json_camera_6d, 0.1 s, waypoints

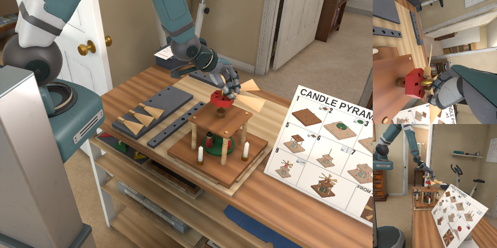R 139 -94 1043, 49 80 33, 45 -56 70, 9, tips 15 34 124, 23 58 126, 7 59 125. Base. Camera 843, -1 -78 -63
{"arm": {"position": [0.139, -0.094, 1.043], "rotation": [-0.745, 0.195, 0.638, 0.448, -0.563, 0.695], "gripper": 0.009, "thumb": [0.015, 0.034, 0.124], "index": [0.023, 0.058, 0.126], "middle": [0.007, 0.059, 0.125]}, "base": [0.000, 0.000, 0.000]}

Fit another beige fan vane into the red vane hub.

{"arm": {"position": [0.139, -0.093, 1.043], "rotation": [-0.747, 0.190, 0.637, 0.449, -0.561, 0.695], "gripper": 0.000, "thumb": [0.015, 0.037, 0.124], "index": [0.023, 0.056, 0.125], "middle": [0.007, 0.058, 0.124]}, "base": [0.000, 0.000, 0.000]}
